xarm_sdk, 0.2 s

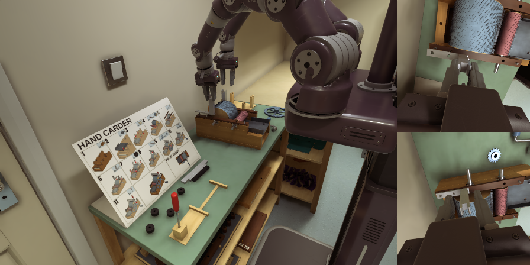R 525 -243 240, -1 0 -100, -100 -10 1, 36. L 511 -56 229, 3 -27 -96, -99 -10 0, 20. Base. Camera -5 752 581, 52 -70 -48, -82 -56 -7
right.set_servo_cartesian([525.5, -242.8, 240.4, 179.4, -0.2, -84.5])
right.set_gripper_position(329)
left.set_servo_cartesian([510.5, -56.0, 228.6, -180.0, -15.5, -84.1])
left.set_gripper_position(184)
base.move(0.0, 0.0, 0.0)

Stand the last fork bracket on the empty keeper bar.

right.set_servo_cartesian([525.3, -242.9, 240.4, 179.4, -0.2, -84.5])
left.set_servo_cartesian([510.5, -58.5, 228.6, -179.9, -15.5, -84.0])
left.set_gripper_position(0)
base.move(-0.1, 0.2, 0.0)
